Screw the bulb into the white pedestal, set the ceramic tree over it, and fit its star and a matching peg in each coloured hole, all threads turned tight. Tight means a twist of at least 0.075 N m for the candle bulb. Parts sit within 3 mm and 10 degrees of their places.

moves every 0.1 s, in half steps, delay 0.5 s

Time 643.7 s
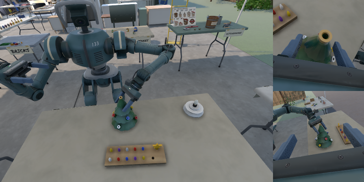C541 R389572369599513498498497400110e325632404 L471632367438564455441500581058e548592452

L514450501500498500500
L547438502497492500500
L583446509498486499500
L605456511498482499500
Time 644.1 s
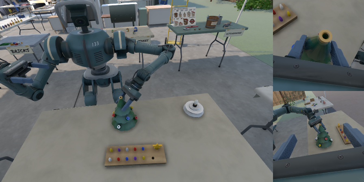C541 R389572369599513498498497400110e325632404 L471632367438565455441500581055e548592452

L609464512498480499500
L612468511500480500500
L613468510500480500500
L612468511498480499500
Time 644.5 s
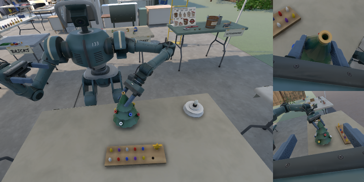C541 R389572369599513498498497400110e325632404 L481622368441565452437499578055e550587460

L612468511498480499500
L612468511497480500500e493490541
L612468511500480500500
L614468513500480500500
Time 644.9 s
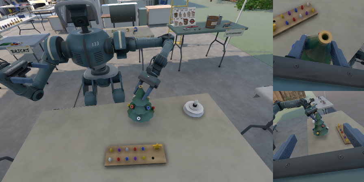C541 R389572369599513498498497400110e325632404 L507615371449565443425500566055e550580474

L612468511500480500500
L612468511498480499500
L614470513498480499500
L615474514498480499500
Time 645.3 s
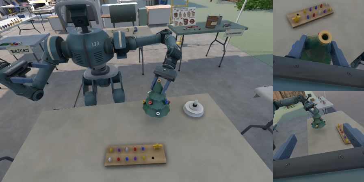C541 R389572369599513498498497400110e325632404 L528609374457564437417500556055e548577483

L614478513500480500500
L615484511499478502500
L612492511497480500500
L592504511498482499500
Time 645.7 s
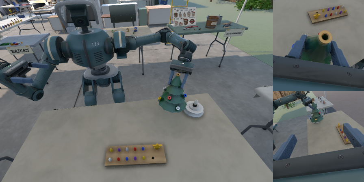C541 R389572369599513498498497400110e325632404 L555603378468565431409500542055e548576485

L566510507500486500500
L535508505
hold
hold
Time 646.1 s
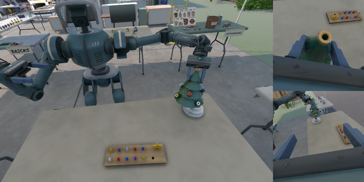C541 R389572369599513498498497400110e325632404 L577601380477564427405500530055e548577482

L497494500
L499498502
L499520504
L498542506
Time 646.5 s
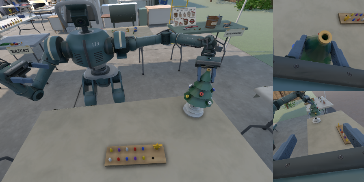C541 R390572369599514498498497400110e325632404 L586603382481564426403500524055e549578479

L499550504
L499546504
L499542502
L499538502
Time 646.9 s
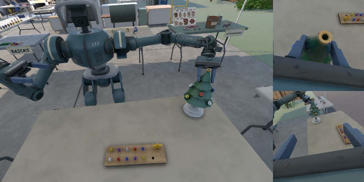C541 R389572369599513498498497400110e325632404 L586605382481564426403500525055e549578480

L499522502
hold
hold
hold
